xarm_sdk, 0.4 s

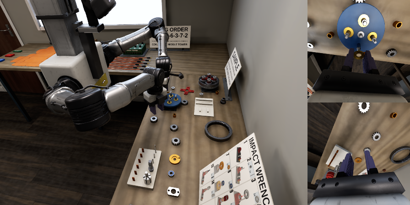R 447 -129 179, 1 0 -100, 68 73 1, 32. L 432 131 106, 0 0 -100, 0 -100 0, 26. Base. Camera 623 -770 727, -22 76 -61, 97 22 -8
right.set_servo_cartesian([446.6, -129.1, 178.7, 179.7, 0.1, 137.3])
right.set_gripper_position(289)
left.set_servo_cartesian([432.0, 130.7, 105.6, -179.9, 0.2, -0.2])
left.set_gripper_position(239)
base.move(0.0, 0.0, 0.0)

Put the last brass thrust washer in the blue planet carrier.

right.set_servo_cartesian([446.7, -129.1, 178.7, 179.7, 0.1, 137.3])
left.set_servo_cartesian([432.2, 130.9, 98.3, -180.0, 0.2, 0.2])
left.set_gripper_position(154)
base.move(-0.1, 0.0, 0.0)
